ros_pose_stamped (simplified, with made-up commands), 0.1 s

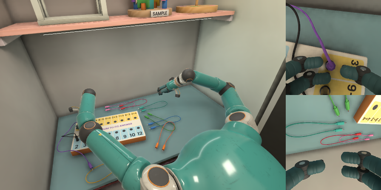R 573 -180 192, 66 20 -72, -1 97 26, 22, tips 0 -20 129, 12 19 131, -12 19 131. L 739 354 68, 16 44 -88, 98 -20 8, 18, tips 0 18 129, 12 -22 131, -12 -11 127. Base. Camera -77 373 716, 72 -44 -54, -55 -84 -4
right_pose: {position: {x: 0.5726, y: -0.1797, z: 0.1921}, orientation: {x: 0.041, y: 0.927, z: 0.126, w: 0.350}}
right_gripper: {position: 0.0223}
right_thumb: {thumb_x: 0.0000, thumb_y: -0.0205, thumb_z: 0.1294}
right_index: {index_x: 0.0115, index_y: 0.0190, index_z: 0.1306}
right_middle: {middle_x: -0.0115, middle_y: 0.0190, middle_z: 0.1306}
left_pose: {position: {x: 0.7388, y: 0.3537, z: 0.0676}, orientation: {x: -0.745, y: -0.621, z: -0.211, w: 0.122}}
left_gripper: {position: 0.0177}
left_thumb: {thumb_x: 0.0000, thumb_y: 0.0183, thumb_z: 0.1286}
left_index: {index_x: 0.0115, index_y: -0.0224, index_z: 0.1309}
left_middle: {middle_x: -0.0115, middle_y: -0.0106, middle_z: 0.1272}
base: {forward: 0.0000, left: 0.0000, turn_left: 0.000}

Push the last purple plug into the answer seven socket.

right_pose: {position: {x: 0.5726, y: -0.1796, z: 0.1919}, orientation: {x: 0.041, y: 0.927, z: 0.126, w: 0.350}}
right_gripper: {position: 0.0222}
right_thumb: {thumb_x: 0.0000, thumb_y: -0.0197, thumb_z: 0.1288}
right_index: {index_x: 0.0115, index_y: 0.0192, index_z: 0.1308}
right_middle: {middle_x: -0.0115, middle_y: 0.0192, middle_z: 0.1308}
left_pose: {position: {x: 0.7356, y: 0.3549, z: 0.0732}, orientation: {x: -0.727, y: -0.610, z: -0.288, w: 0.128}}
left_gripper: {position: 0.0392}
left_thumb: {thumb_x: 0.0000, thumb_y: 0.0287, thumb_z: 0.1299}
left_index: {index_x: 0.0115, index_y: -0.0286, index_z: 0.1309}
left_middle: {middle_x: -0.0115, middle_y: -0.0265, middle_z: 0.1306}
base: {forward: 0.0000, left: 0.0001, turn_left: 0.000}
